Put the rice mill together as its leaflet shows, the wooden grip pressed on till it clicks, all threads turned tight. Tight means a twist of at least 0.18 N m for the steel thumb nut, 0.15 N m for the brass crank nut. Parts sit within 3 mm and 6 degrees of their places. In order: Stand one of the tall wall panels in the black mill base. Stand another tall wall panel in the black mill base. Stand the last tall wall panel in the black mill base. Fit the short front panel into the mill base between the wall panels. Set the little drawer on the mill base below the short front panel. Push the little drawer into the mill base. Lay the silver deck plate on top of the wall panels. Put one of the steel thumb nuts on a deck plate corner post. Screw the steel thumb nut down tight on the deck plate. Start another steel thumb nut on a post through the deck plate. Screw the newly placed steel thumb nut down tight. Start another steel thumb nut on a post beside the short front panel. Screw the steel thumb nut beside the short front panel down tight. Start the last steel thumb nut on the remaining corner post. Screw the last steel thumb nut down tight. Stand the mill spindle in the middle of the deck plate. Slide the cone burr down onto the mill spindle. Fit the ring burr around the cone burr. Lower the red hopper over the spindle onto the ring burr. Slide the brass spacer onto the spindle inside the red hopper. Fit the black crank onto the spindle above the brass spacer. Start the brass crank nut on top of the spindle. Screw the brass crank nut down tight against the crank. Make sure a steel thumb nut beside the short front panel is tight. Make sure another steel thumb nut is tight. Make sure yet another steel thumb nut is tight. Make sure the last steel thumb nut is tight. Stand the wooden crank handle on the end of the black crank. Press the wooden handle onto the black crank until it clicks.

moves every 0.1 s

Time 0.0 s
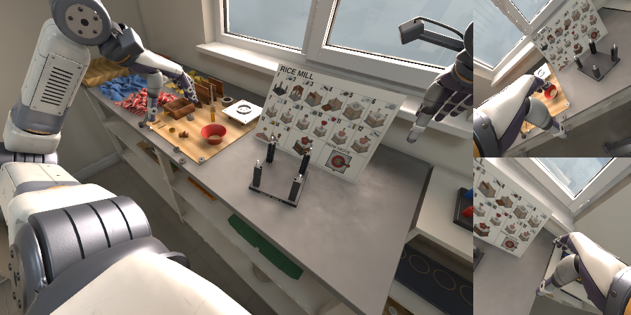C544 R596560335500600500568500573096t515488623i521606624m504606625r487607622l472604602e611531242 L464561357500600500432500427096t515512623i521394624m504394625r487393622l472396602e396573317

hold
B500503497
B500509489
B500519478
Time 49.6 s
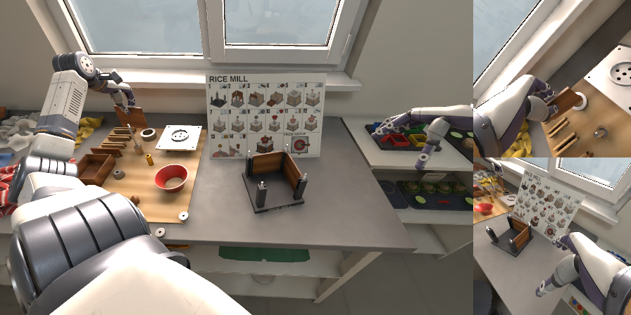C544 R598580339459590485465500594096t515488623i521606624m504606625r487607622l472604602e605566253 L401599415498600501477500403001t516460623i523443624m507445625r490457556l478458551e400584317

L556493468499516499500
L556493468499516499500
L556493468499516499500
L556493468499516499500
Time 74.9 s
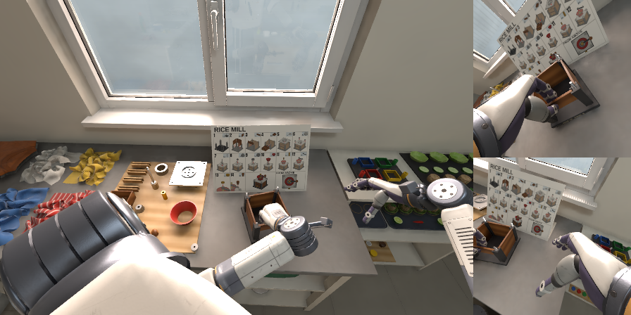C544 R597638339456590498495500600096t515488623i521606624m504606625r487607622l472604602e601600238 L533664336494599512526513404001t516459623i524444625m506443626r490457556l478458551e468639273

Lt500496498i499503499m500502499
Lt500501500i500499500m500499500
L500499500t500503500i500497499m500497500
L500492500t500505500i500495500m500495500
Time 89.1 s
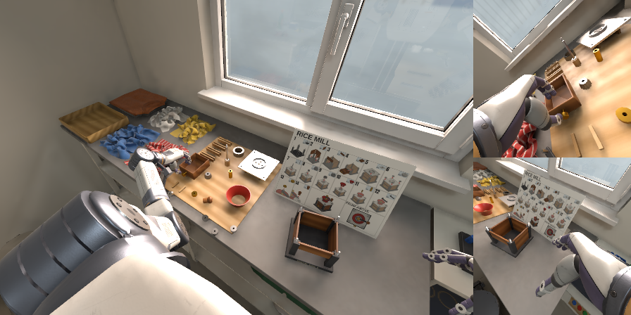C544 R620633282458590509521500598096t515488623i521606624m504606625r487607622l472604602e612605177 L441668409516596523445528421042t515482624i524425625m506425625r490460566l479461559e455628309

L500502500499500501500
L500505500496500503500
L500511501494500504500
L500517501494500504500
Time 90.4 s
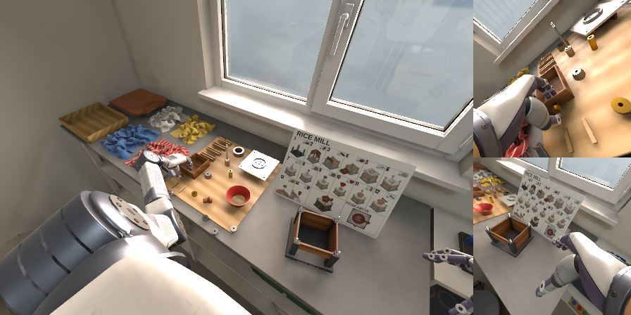C544 R620633282458590509521500598096t515488623i521606624m504606625r487607622l472604602e612605177 L441677409511598516444519420042t515482624i524425625m506425625r490460566l479461559e454627311

Lt500488500i500511500m500511500
Lt500498500i499500500m500501500
Lt501493498i499501499m500502499r500500499l500499499
Lt501485495i499505498m500506497r500500497l500500498
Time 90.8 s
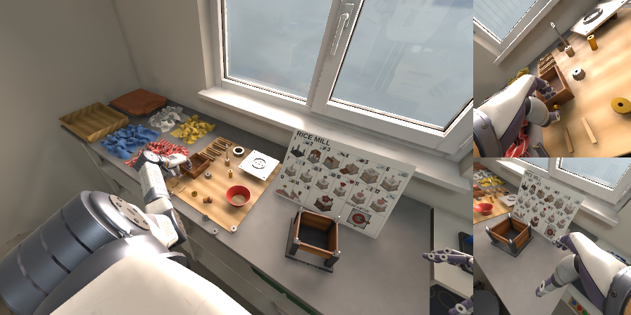C544 R620633282458590509521500598096t515488623i521606624m504606625r487607622l472604602e612605177 L441677409511598516444519420026t515473624i523432625m506432625r490460566l479461559e454627311

Lt502481494i499509498m499509497l501500497
Lt501483495r500500497l501499497
Lt501483495i499510498m499510497r500500497l501499497
Lt501482495r500500497
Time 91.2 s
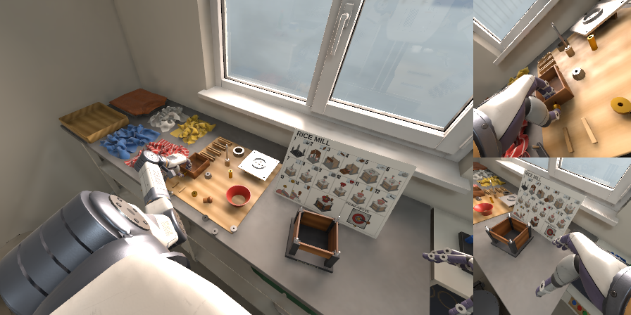C544 R620633282458590509521500598096t515488623i521606624m504606625r487607622l472604602e612605177 L441677409511598516444519420022t515471623i523433625m506434625r490460562l479460555e454627311

Lr500500497l500500498
Lr500500497l500500498
Le494500498
Lr500499498l500499498e480501491
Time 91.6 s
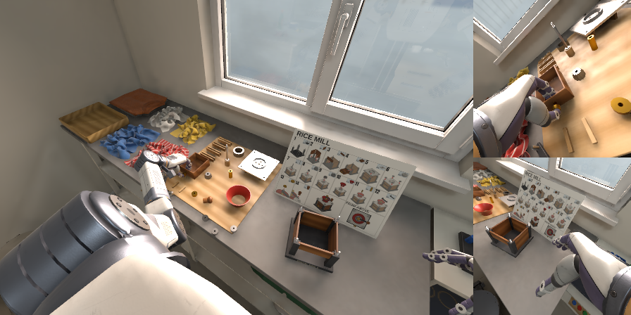C544 R620633282458590509521500598096t515488623i521606624m504606625r487607622l472604602e612605177 L441677409511598516444519420022t515471624i523434625m506434625r491460558l479460553e453627311

Le467501486
Le460499485
Lm500510496r499499499l500499499e458495487
L500499500e457491490
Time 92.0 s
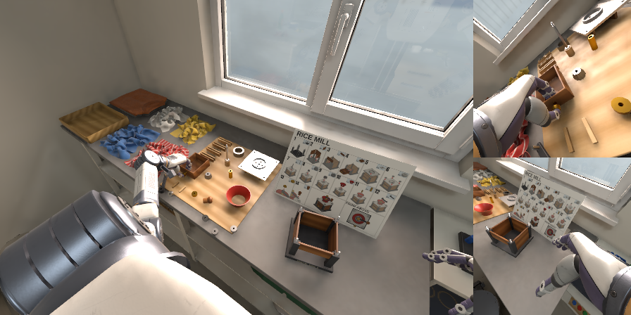C544 R620633282458590509521500598096t515488623i521606624m504606625r487607622l472604602e612605177 L441677409510598516444519420022t515471624i523434625m506434625r491459557l479459551e440627306

Le458487493
Lr500498499e459483496
Le461480499
L500500500e463477501
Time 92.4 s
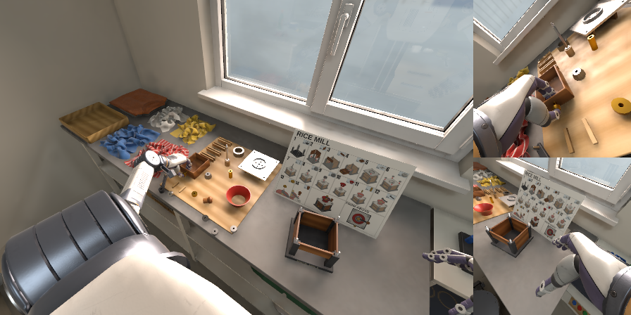C544 R620633282458590509521500598096t515488623i521606624m504606625r487607622l472604602e612605177 L441677409510598516444519420022t515471624i523434625m506434625r490457556l478458551e424621304

Le466475504
Le469472507
L501500499500501499500e472471509
Le475469512
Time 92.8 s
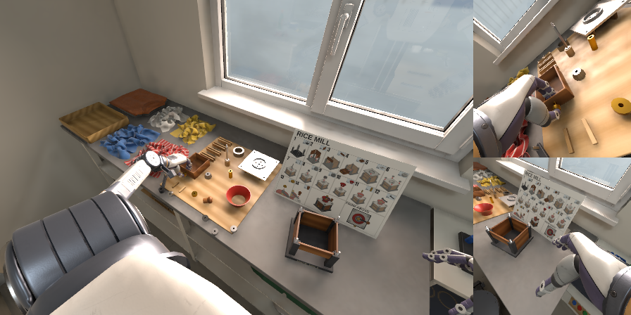C544 R620633282458590509521500598096t515488623i521606624m504606625r487607622l472604602e612605177 L441677409511598516443519420022t515471624i523434625m506434625r490457556l478458551e412611306

Le479470513
Le484470514
Le488472515
L500499500e491473514
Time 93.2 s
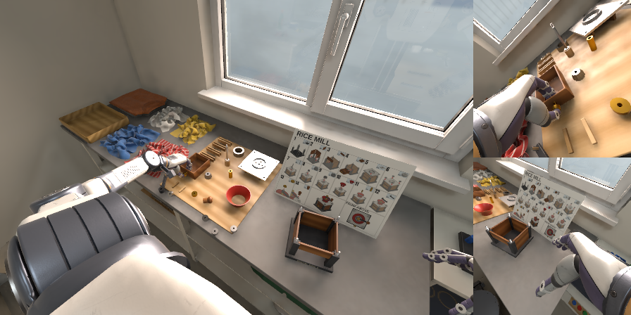C544 R620633282458590509521500598096t515488623i521606624m504606625r487607622l472604602e612605177 L441677409511598516443519420022t515471624i523434625m506434625r490457556l478458551e405599312

L499489500e488471511
L499475500
L502462496
L506456490500499500500e478453501
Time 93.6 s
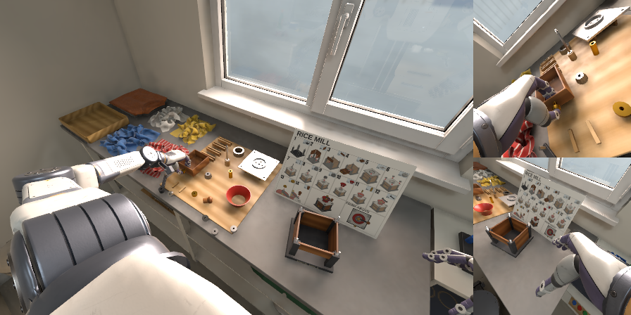C544 R620633282458590509521500598096t515488623i521606624m504606625r487607622l472604602e612605177 L441670408511598516443519420022t515471624i523434625m506434625r490457556l478458551e399586315

L510461486e482456500
L511476486e489470499
L509491487e494483499
L507499488e496488499
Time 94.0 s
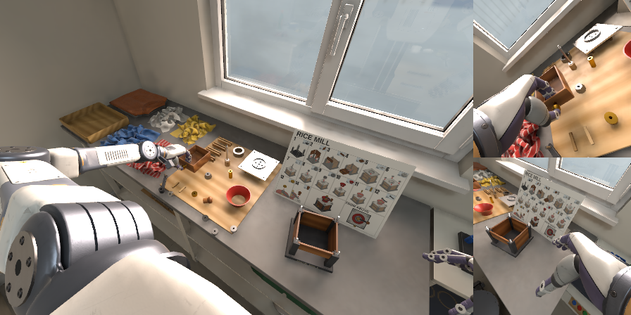C544 R620633282458590509521500598096t515488623i521606624m504606625r487607622l472604602e612605177 L444659403511598516444519419022t515471624i523434625m506434625r490457556l478458551e394573315

L507499489e498486503
L506498489e500479507
L507498488e502480509
L509498486500501499500e497493498
